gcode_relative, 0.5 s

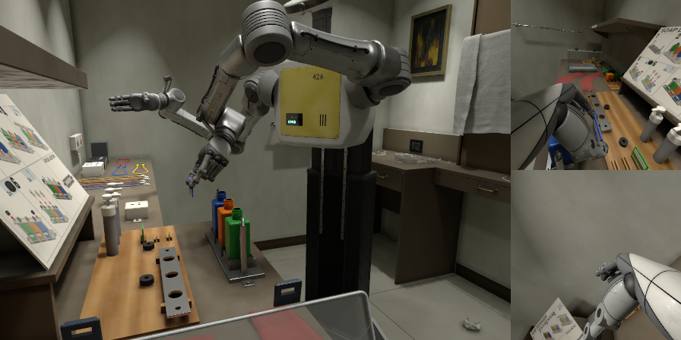R 411 -560 375, 76 65 -3, 65 -76 -9, 104, tips 9 -10 133, 25 112 135, 7 113 135, -11 113 131. L 510 -104 164, 60 -27 -76, -48 -88 -7, 29, tips 13 -18 134, 16 -80 135, 7 -48 68, -11 -46 60. Base. Camera 1033 573 361, -74 -65 -20, -66 75 -1

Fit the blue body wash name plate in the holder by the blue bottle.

T1 G91 G1 X-0.4 Y0.1 Z0.2
T2 G91 G1 X-64.0 Y66.5 Z6.7 A3.0 B-1.5 C0.0 S14.0
